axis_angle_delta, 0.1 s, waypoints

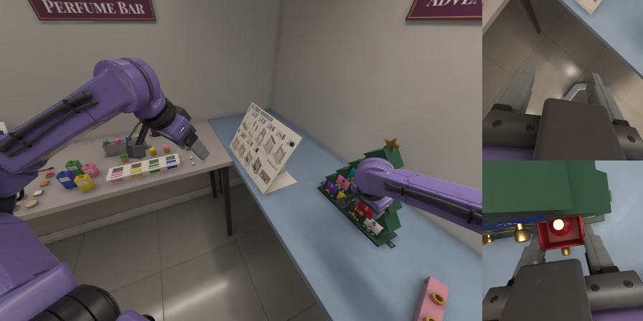R 625 -225 977, 33 -33 -88, -70 -71 0, 53. L 439 299 1199, 45 -12 -88, -25 -97 0, 72. Base. Camera 130 33 1468, 72 30 -62, 38 -93 0

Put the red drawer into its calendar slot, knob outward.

right position: 0.6 -0.7 0.1; rotation: 0.11 0.48 0.87 0.3; gripper: 5.0
left position: -0.1 0.1 0.0; rotation: 0.10 -0.91 0.39 0.2
base: 0.0 0.0 0.0
